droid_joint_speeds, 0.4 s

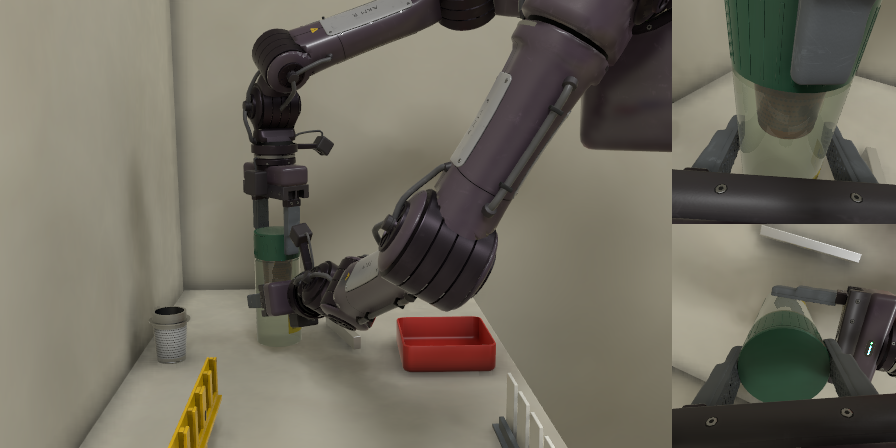R joints 96 -4 -128 46 -64 30 -102, 619 -45 157, 0 0 -100, -92 39 0, 69. L joints 26 17 -62 70 12 -4 -144, 623 -48 68, 80 -54 -27, -56 -83 0, 68. Torso joints 809. Base. Camera -86 1004 414, 49 -85 -18, -87 -49 -1

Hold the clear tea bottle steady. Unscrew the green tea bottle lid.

[0.14, -0.05, -0.33, 0.14, 0.31, 0.26, -1.75, 0.46, 0.00, 0.00, 0.00, 0.01, 0.00, -0.01, 0.00, 0.47, -0.002, 0.000, 0.000, 0.000]
